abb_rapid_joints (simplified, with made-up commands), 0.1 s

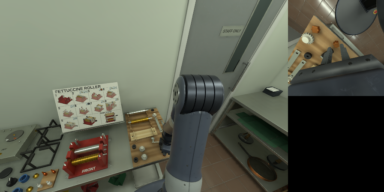R joints 18 28 125 0 26 102, 314 -85 60, 0 0 -100, -87 50 0, 28. Torso joints 568. Base. Camera 25 131 749, 78 -20 -59, -25 -97 0
MoveAbsJ [18.4,28.3,125.4,-0.4,26.3,101.9], v10, fine, tool0;
g_MoveTo 27.9;
Set_torso [567.6];
Set_base [0.0,0.0,0.0];

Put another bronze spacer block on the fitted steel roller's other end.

MoveAbsJ [18.5,28.9,125.5,-0.4,25.6,101.8], v30, fine, tool0;
Set_base [0.1,0.1,0.0];
